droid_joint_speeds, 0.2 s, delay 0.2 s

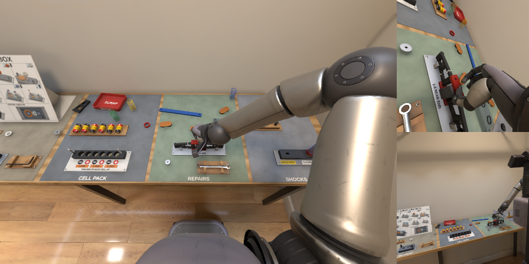R joints 128 17 31 122 34 25 -70, 447 0 71, 0 1 -100, 85 52 0, 7, tips 14 25 90, 15 53 91, 5 36 62, -8 33 56. Torso joints 781. Base. Head 0 56. Camera 122 -1 620, 56 0 -83, 0 -100 0

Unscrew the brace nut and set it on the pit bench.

[-0.21, -0.46, 0.37, -0.47, 1.41, 1.04, 0.95, 0.91, 0.000, 0.000, 0.000, 0.000, 0.000, 0.000, 0.000, 0.000, 0.000, 0.000, 0.000, 0.000, 0.000, 0.000, 0.000, 0.00, 0.00, 0.00]
